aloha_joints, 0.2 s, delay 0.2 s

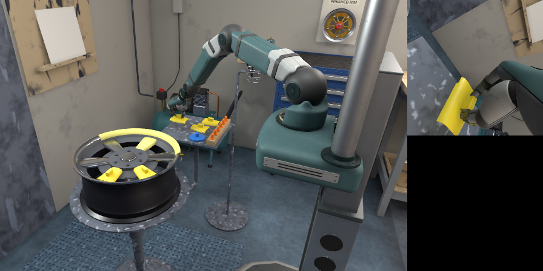R joints 32 70 70 -3 -37, 672 -385 70, -2 -41 -91, 100 -5 0, 13, tips 15 26 124, 15 65 125, 6 43 68. Torso joints 725. Base. Camera 1 873 698, 34 -82 -46, -92 -40 2
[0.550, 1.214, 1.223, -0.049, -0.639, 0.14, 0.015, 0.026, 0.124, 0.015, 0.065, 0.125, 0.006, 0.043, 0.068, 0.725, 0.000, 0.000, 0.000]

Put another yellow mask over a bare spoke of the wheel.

[0.414, 1.051, 1.413, -0.073, -0.623, 0.00, 0.016, 0.040, 0.121, 0.017, 0.053, 0.122, 0.006, 0.043, 0.064, 0.725, 0.000, 0.000, 0.000]
